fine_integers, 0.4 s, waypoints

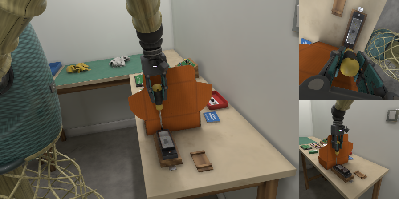R 560 -45 209, 1 5 -100, -100 -1 -1, 31. Camera 456 -809 549, 9 90 -42, 98 -15 -12
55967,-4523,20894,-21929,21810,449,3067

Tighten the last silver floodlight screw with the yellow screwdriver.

55999,-4452,20881,-18580,24782,648,2157
